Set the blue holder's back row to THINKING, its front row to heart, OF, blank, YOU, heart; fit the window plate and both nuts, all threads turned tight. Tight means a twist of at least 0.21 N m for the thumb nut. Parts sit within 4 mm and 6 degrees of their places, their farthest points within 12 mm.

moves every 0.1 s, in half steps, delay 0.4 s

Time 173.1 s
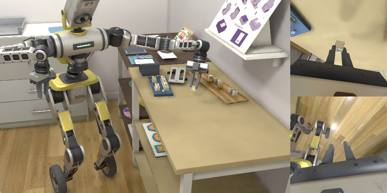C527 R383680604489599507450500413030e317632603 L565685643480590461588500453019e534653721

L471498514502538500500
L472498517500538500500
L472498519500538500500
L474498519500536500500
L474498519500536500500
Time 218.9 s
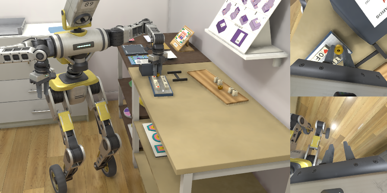C527 R383680604489599507450500413030e317632603 L522694708500600500583500556025e504640778

L502500498500604500500
L502500498500604500500e502500500
L502500498500604500500
L502500498500604500500e502502500
L502500498500606500500
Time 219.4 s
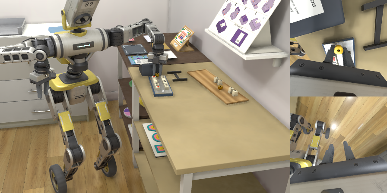C527 R383680604489599507450500413030e317632603 L522694708500600500592500461025e504640778

L502500498500606500500e502502500
L502500498500604500500
L502500498500604500500e502502500
L500500498500604500500
L500500498500604500500
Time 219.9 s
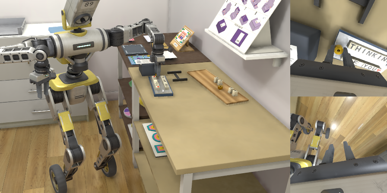C527 R383680604489599507450500413030e317632603 L522694708500600500509500400025e504640778

L500500498500604500500e502502500
L500500498500598500500
L502500498500562500500
hold
hold
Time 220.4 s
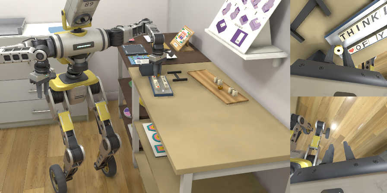C527 R383680604489599507450500413030e317632603 L522695708500600500429500430025e504639778

L500500498500500500500
L500500498500498500510
L500492498500484500505
L500486500500464500500
L500488502500434500500e502504500
L500492502500408500500e500504500
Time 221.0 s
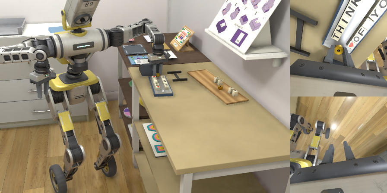C527 R383680604489599507450500413030e317632603 L522695708500600500408500460025e504639778

L500496500500398500500e498504502
L500496500500396500500
L500498500500394500500
L500500500500394500500e502498500
L500500500500394500500
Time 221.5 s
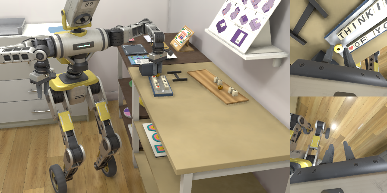C527 R383680604489599507450500413030e317632603 L522692708500600500436500423030e504640778

L500500500500394500500e502502500
L500500500498396500500
L500500500498396500500
L500500500500394500500e502500500
L500500500500394500500
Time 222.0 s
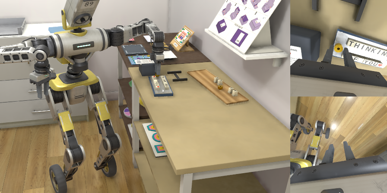C527 R383680604489599507450500413030e317632603 L522692708500600500529500404030e504639778

L500500500500394500500
L500500500500394500500e502502500
L500500500500396500500
L500500500500396500500
L500500500500394500500e502502500
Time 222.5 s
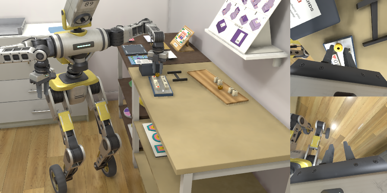C527 R383680604489599507450500413030e317632603 L522692708500600500596500471030e504639778

L500500500500394500500
L500500500500394500500
L500500500500394500500e500498502
L500500500500396500500
L500500500500396500500e500502502
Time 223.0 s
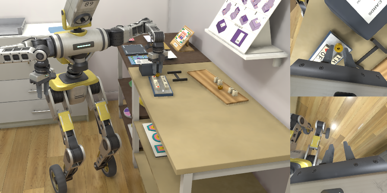C527 R383680604489599507450500413030e317632603 L522692708500600500570500572030e504639778

L500500500500394500500
L500500500500394500500
L500502500500394500500e500500502
L500504500500394500500
L500504500500396500500
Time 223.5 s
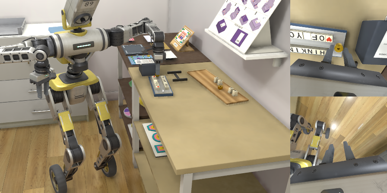C527 R383680604489599507450500413030e317632603 L522692708500600500488500599030e504639778

L500504500500400500500e500500500
L500510500500422500500
L500516500500450500500
L500512500500476500500
hold
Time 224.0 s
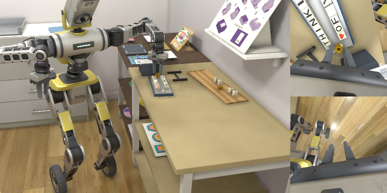C527 R383680604489599507450500413030e317632603 L522692708500600500410500544030e504638778

hold
hold
L500500500500544500482
L500500500500588500500e503506496
L502500500500602500500
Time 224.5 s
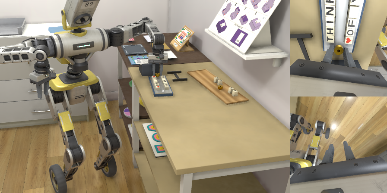C527 R383680604489599507450500413030e317632603 L522695708500600500400500504030e504638778

L502500500500602500500
L502500500500604500500e500500500
L502500500500604500500
L502500500500602500500
L502500500500602500500e503502496
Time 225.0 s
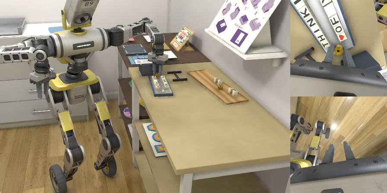C527 R383680604489599507450500413030e317632603 L522695708500600500420500560027e504638778

L502500500500604500500
L502500498500604498500
L502500498500604498500e502502498
L502500498500604500500
L502500498500604500500
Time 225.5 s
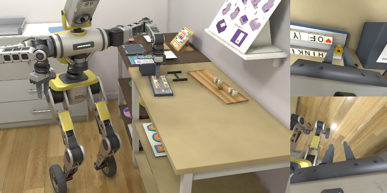C527 R383680604489599507450500413030e317632603 L522695708499600500505500600027e504638778

L502500498498604500500e500504498
L502500498498602500500
L502500498498602500500
L500500498498604500500
L500500498500604500500e502504498
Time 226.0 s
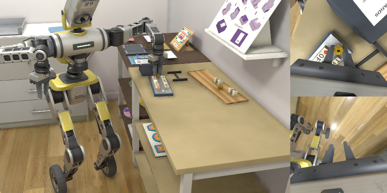C527 R383680604489599507450500413030e317632603 L522695708500600501585500552027e504638778

L500500498500604500500
L500500498498604500500
L500500498500604500500e500500502
L500500498500602500500
L500500498500602500500
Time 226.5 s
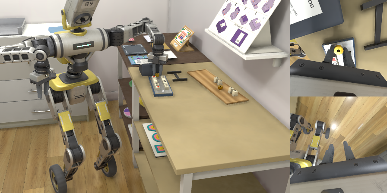C527 R383680604489599507450500413030e317632603 L522695708500600501591500459027e504638778

L500500498500604502500e502504500
L500500498500604502500
L500500498500604500500
L500500500500604500500e500500500
L500500500500604500500
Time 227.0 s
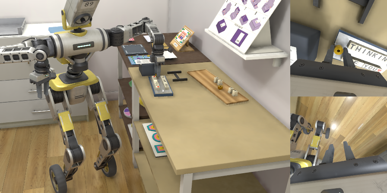C527 R383680604489599507450500413030e317632603 L522695708500600500508500400027e504638778

L500500500500604500500
L500500500500596500500e500500502
L500500500500560500500
hold
hold
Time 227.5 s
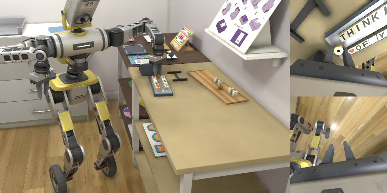C527 R383680604489599507450500413030e317632603 L522695708500600500429500430027e504638778

L500500500500500500500
L500498500500498500510
L500492500500484500503
L500484500500466500500
L500486500500436500500e500504502
L500492500500410500500e500506500
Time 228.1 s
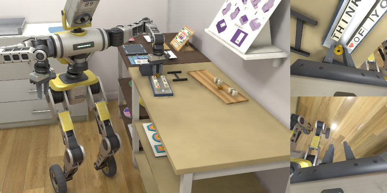C527 R383680604489599507450500413030e317632603 L522695708500600500408500460027e504638778

L500496500500398500500e500502500
L500498500500394500500
L500498500500394500500
L500500500500394500500e500500500
L500500500500394500500
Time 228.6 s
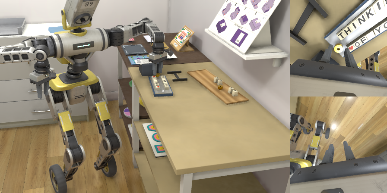C527 R383680604489599507450500413030e317632603 L522692708500600500435500424037e504638778

L500500500500396500500
L500500500500396500500e500500500
L500500500500394500500
L502500500500394498500
L500500500500394498500e500502502
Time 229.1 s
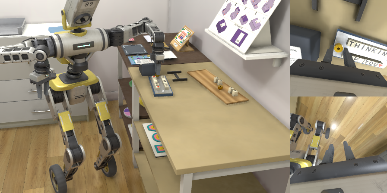C527 R383680604489599507450500413030e317632603 L522692708500600500529500404030e504638778

L500500500500394500500
L500500500500394500500
L500500500500396500500e500502502
L500500500500396500500
L500500500500394500500
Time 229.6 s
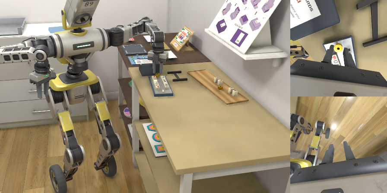C527 R383680604489599507450500413030e317632603 L522692708500600500596500472030e504637778

L500500500500394500500e500498500
L500500500500394500500
L500500500500394500500
L500500500500396500500e500502500
L500500500500396500500
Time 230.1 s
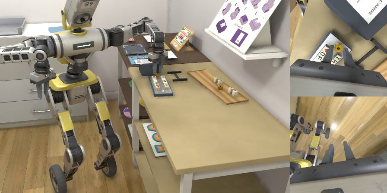C527 R383680604489599507450500413030e317632603 L522692708500600500576500565030e504637778

L500500500500394500500
L500500500500394500500e500498498
L500502500500394500500
L500504500500396500500e500502500
L500504500502396500500
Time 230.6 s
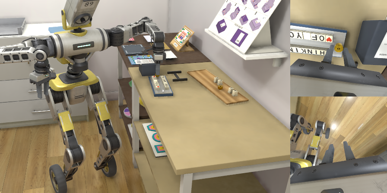C527 R383680604489599507450500413030e317632603 L522692708500600500488500599030e504637778

L500504498500400500500
L500510498500422500500
L500516500500450500500e500502502
L500512500500476500500
hold
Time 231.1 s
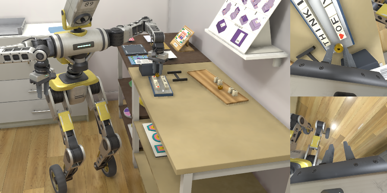C527 R383680604489599507450500413030e317632603 L522693708500600500407500536030e504636778

hold
L500500500500544500482
L500500500500586500500
L502500500500602500500e500502502
L502500500500604500500
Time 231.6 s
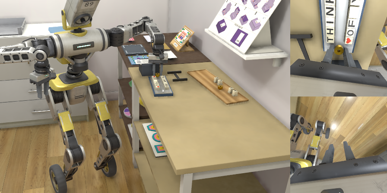C527 R383680604489599507450500413030e317632603 L522695708500600500400500504030e504636778

L502500500500604500500
L502500500500604500500e502504498
L502500500500602500500
L502500500500602500500
L502500500500604500500e500502500
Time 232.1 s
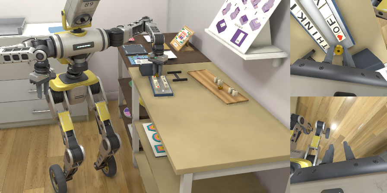C527 R383680604489599507450500413030e317632603 L522695708500600500427500568027e504636778

L502500498500604500500
L502500498498604500500
L502500498498604500500e497502504
L502500498498604500500
L502500498498602500500
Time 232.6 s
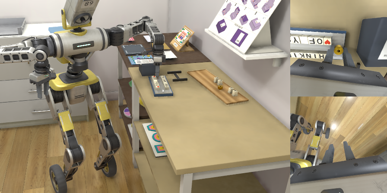C527 R383680604489599507451500413030e317632603 L521695708500600500515500599027e504636778

L502500498498602500500e498502502
L502500498498604500500
L503500496500604500500
L501500496500604500500e505502497
L500500498498604500500
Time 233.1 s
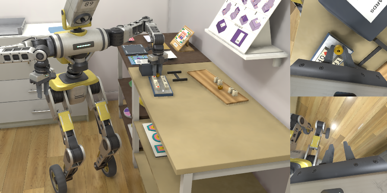C527 R383680604489599507450500413030e317632603 L522695708500600501590500544027e504636778

L500500498498604502500
L500500498500602500500e500502500
L500500498500602500500
L500500498500604500500e503508496
L500500498500604500500
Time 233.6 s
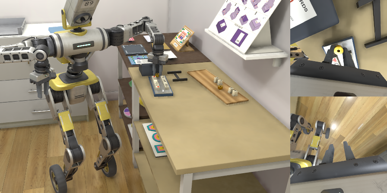C527 R383680604489599507450500413030e317631603 L522695708500600500587500450027e504636778

L500500498500604500500
L500500500500604500500
L500500500500604500500e500504500
L500500500500604500500
L500500500500604500500
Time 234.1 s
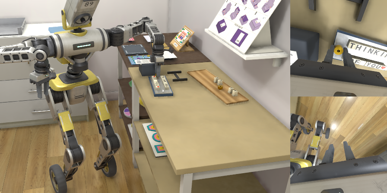C527 R383680604489599507450500413030e317632603 L522695708500600500498500400027e504636778

L500500500500596500500e500502500
L500500500500560500500
hold
hold
hold
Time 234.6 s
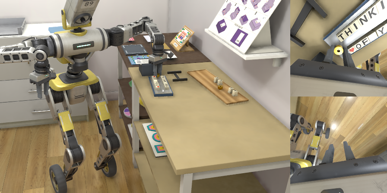C527 R383680604489599507450500413030e317632603 L522695708500600500422500438027e504636778

L500492500500484500510
L500484500500464500503
L500486500500436500500
L500492500500412500500e500504502
L500496500500400500500
